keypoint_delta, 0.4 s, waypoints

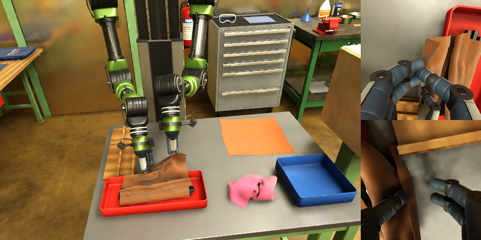R -147 683 740, 10 99 3, -2 -3 100, 25, tips 0 -21 145, 12 21 146, -12 20 146. L -49 606 738, -1 100 4, 9 4 -100, 0, tips 0 2 144, 12 -4 147, -12 -4 147. Base. Camera 1560, -2 54 84, 100 4 0

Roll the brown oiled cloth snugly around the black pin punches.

R500499497500501511500501490t500507498i500494499m500494499 L500500500500501496499500505t500479486i500519490m500519490 B500500500
